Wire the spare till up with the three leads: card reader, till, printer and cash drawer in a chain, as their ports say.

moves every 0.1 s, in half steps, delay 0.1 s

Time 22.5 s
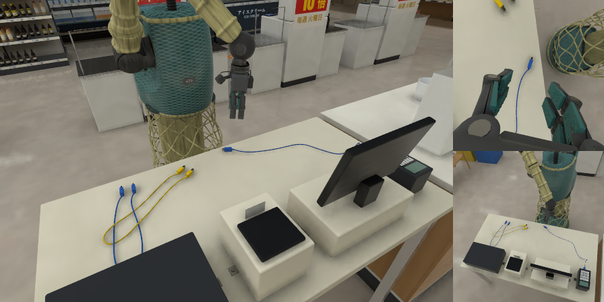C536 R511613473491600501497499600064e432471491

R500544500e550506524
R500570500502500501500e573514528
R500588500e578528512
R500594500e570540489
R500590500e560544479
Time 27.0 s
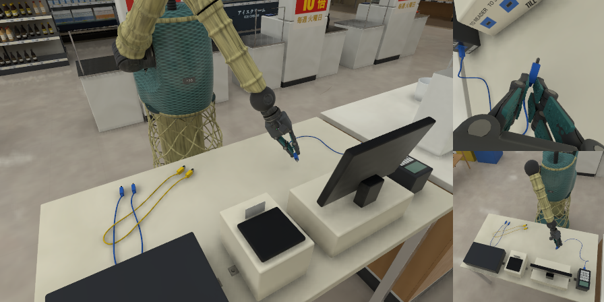C536 R567644450562578494421562500011e463502473

R570502479508454441500
R571502480513458438500
R569506476517462439500
R562520473518470444500
R552530473517480456500
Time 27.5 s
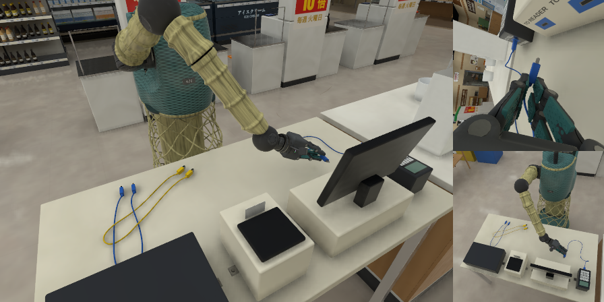C536 R586646443589536529467593487011e459535447

R533532472512490474500
R517526473
R509514487
hold
hold
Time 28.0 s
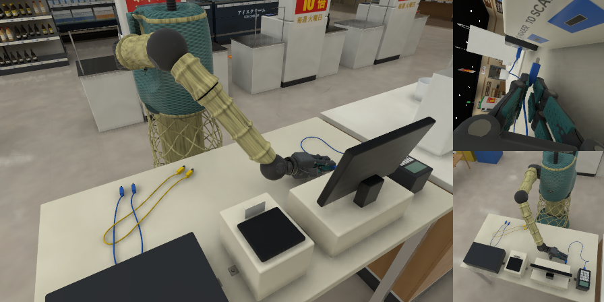C536 R592652438591524535478597491011e462550443

hold
hold
hold
R502498494504500491500
R505494486509500481500
R506494482511502478500
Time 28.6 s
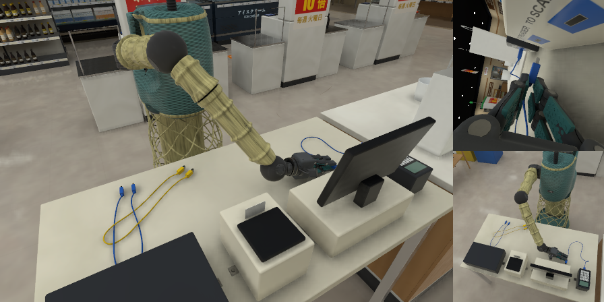C536 R592651437592517535484599494011e461554441

R506494485510502480500
R505494489509502481500
R504496491506502485500
R506498492
R507496493
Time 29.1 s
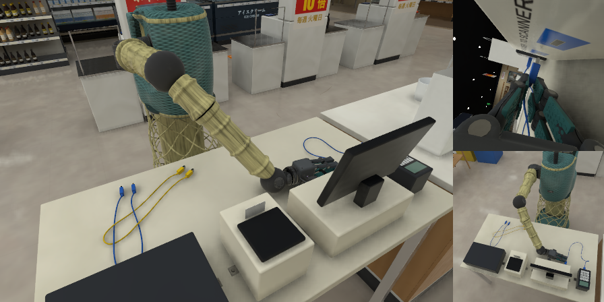C536 R594650433594501534498600501011e459564438

R508498496501500498500
R508500496
R506502492500500500500
R504498491
R506498492
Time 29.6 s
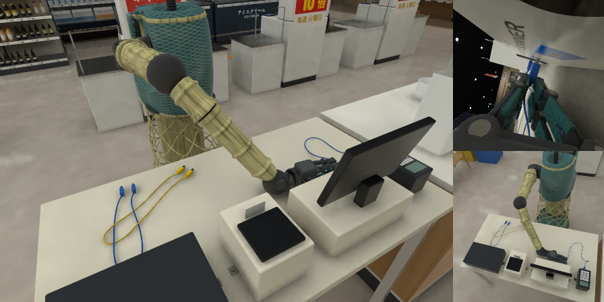C536 R595650432594501535499600501011e460565439

hold
hold
hold
R504500491
R504500488
R505500484
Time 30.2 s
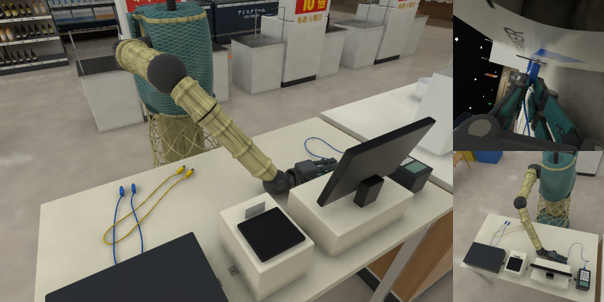C536 R595650432594501535499600501011e460566439

R505500479
R508500476
R509500474e495508496
R504500478
hold
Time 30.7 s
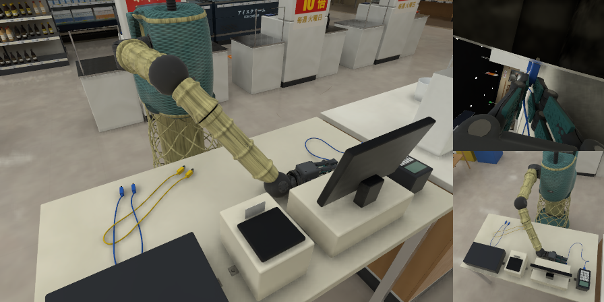C536 R596650430593501537499600501011e460567439

R507500480
hold
R507500483
R503500492
R499498502
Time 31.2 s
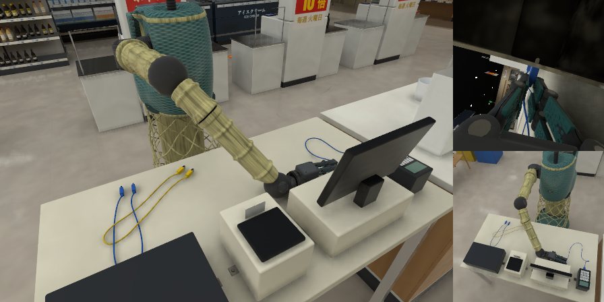C536 R596650430593501536499600501011e460567439

R498498503
hold
hold
R500498500500500500500
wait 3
R499500502500500500518
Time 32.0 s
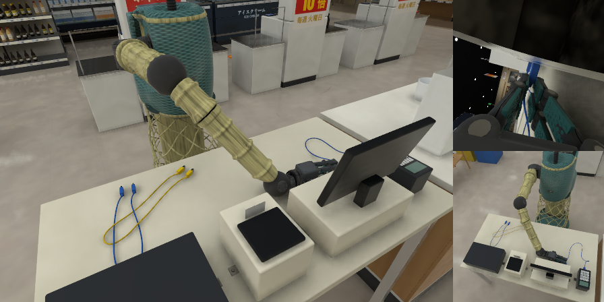C536 R596650430594501535499600501011e460566439

hold
hold
hold
R493498500499500502500
R474496496496502509500
